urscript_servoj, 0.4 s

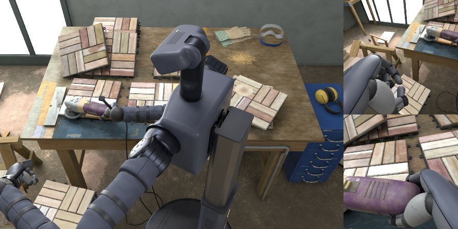R joints 18 7 -36 82 -30 -79 139, 597 -154 69, 66 17 -73, 10 -99 -13, 36, tips 13 13 127, 20 71 125, 4 57 125, -12 58 122, -28 60 109. L joints 39 87 -44 99 122 -54 -13, 471 379 323, -16 -44 -88, -94 34 0, 0, tips 18 -37 106, 19 -56 108, 6 -44 74, -10 -40 66, -21 -39 60. Torso joints 828. Base. Camera -261 698 1380, 32 -58 -75, -88 -48 1
servoj([0.3185, 0.1248, -0.6362, 1.4296, -0.5249, -1.3789, 2.4332]) # right
rq_move(158) # right
set_thumb([0.013, 0.013, 0.127]) # right
set_index([0.020, 0.071, 0.125]) # right
set_middle([0.004, 0.057, 0.125]) # right
set_ring([-0.012, 0.058, 0.122]) # right
set_little([-0.028, 0.060, 0.109]) # right
servoj([0.6811, 1.5188, -0.7699, 1.7257, 2.1335, -0.9365, -0.2205]) # left
rq_move(255) # left
set_thumb([0.018, -0.037, 0.106]) # left
set_index([0.019, -0.056, 0.108]) # left
set_middle([0.006, -0.044, 0.074]) # left
set_ring([-0.010, -0.040, 0.066]) # left
set_little([-0.021, -0.039, 0.060]) # left
set_torso([0.828])
set_base([0.000, 0.000, 0.0000])

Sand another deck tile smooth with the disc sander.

servoj([0.1133, 0.1983, -0.6525, 1.7030, -0.6112, -1.4923, 2.4905]) # right
rq_move(198) # right
set_thumb([0.016, 0.034, 0.125]) # right
set_index([0.020, 0.053, 0.120]) # right
set_middle([0.004, 0.047, 0.121]) # right
set_little([-0.028, 0.061, 0.109]) # right
servoj([0.6789, 1.5234, -0.7711, 1.7289, 2.1374, -0.9319, -0.2237]) # left
set_thumb([0.018, -0.037, 0.107]) # left
set_index([0.019, -0.056, 0.107]) # left
set_middle([0.006, -0.044, 0.075]) # left
set_base([0.000, 0.000, -0.0003])
